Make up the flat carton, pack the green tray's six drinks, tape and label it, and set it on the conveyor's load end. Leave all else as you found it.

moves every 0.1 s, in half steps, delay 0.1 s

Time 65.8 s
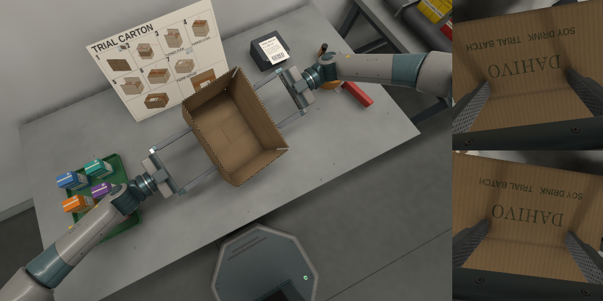C573 R517662329415522453552531420128e622597309 L477662302580513558448469579128e386616196

R487554489466498475500 L509550504456496487500
R489560488470498478500 L509556502461498490500
R499546494480498486500 L502544498474498494500
R511524502 L490522490
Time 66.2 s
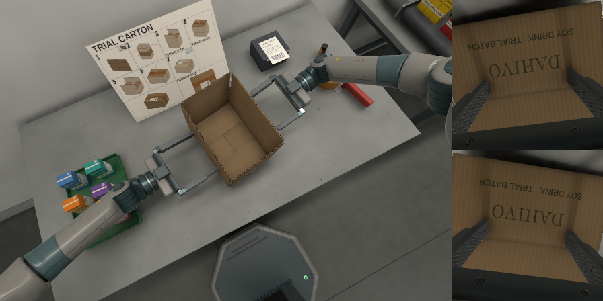C573 R517671329418524448555505417128e614601311 L477671302581522555445494583128e387612202

R535508517 L465508473
R557500532500500498500 L446502459
R547496528 L451500466e480480476
R526496515 L473498482e490486494
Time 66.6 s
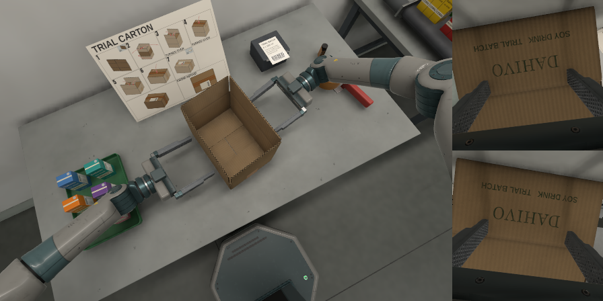C573 R522674332419524446556500417128e612604311 L472674299581524554444499583128e385610199

Re486500503 L492498494e499492504
Le501498504
hold
hold
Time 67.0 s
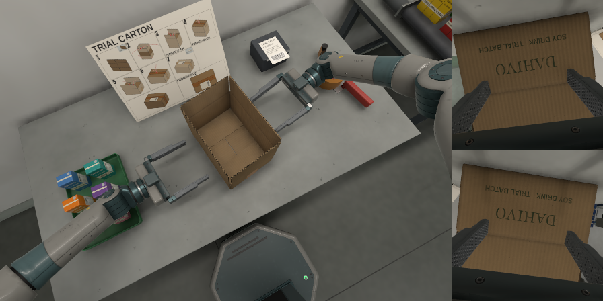C573 R525674334419525446555500417128e611604311 L469674297581524554444499583128e384608198

R499462496505496505489 L501476487521514512496
R499426496508494508478 L501456477543530525492
R501400496511490512500 L501444469557540534500
R501394496511490512490 L502448463562544537496
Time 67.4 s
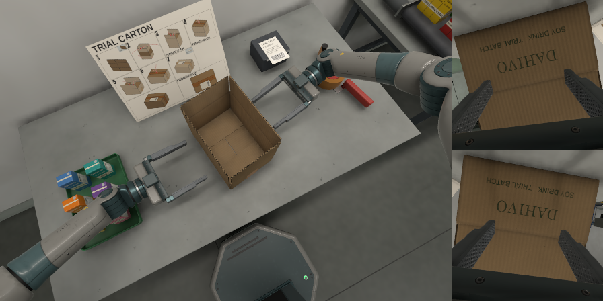C573 R525669334420524445557503418106e613601312 L469671295583523551451487586120e383607198

R503394495511490514500 L499456461562544537500
R501392496511490514489e519446504 L497466462562546537495
R501392496511490514500 L493474461560546538500
R499392494511488512488 L487480460560548538496
